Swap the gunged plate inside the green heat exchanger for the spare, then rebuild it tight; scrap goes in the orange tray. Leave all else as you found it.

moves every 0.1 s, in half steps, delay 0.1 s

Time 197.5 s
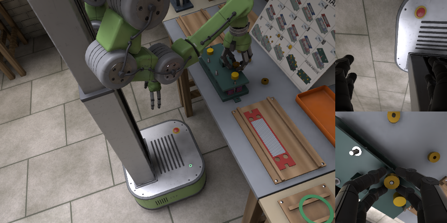C552 R540680439500600500585500448014t518485647i518515647m482516647r482485647e478630396 L439770489473596505527512405126t518574647i518426647m482426647r482574647e406651486

Rm500499500
Rm500499500
hold
R498498499t500498500i500502500m500502500r500498500
R498488499t500492500i500508500m500508500r500492500
R501480498500504500500t500492500i500508500m500508500r500492500
R501482498500518500500
R502488501500538500500i500503500
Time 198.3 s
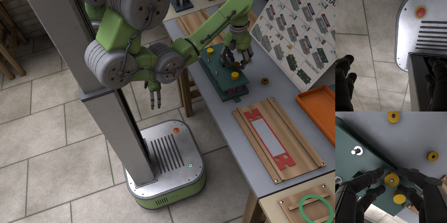C552 R540677439500600500584500446028t518478647i518522647m482521647r482478647e478629396 L439770489473596505527512405126t518574647i518426647m482426647r482574647e406651486

R502496501500564500500
R503498502500586500500
R503500502500602500500e509526507 Le500500500
R503500502500610500500
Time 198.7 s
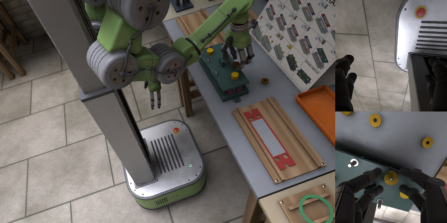C552 R541676439500600500555500417030t518477647i518523647m482523647r482477647e479631397 L439770489473596505527512405126t518574647i518426647m482426647r482574647e406651486

R503500502500614500500
R503500502500614500500
R503500502500614500500e506506505
R505498504500614500500e505498504
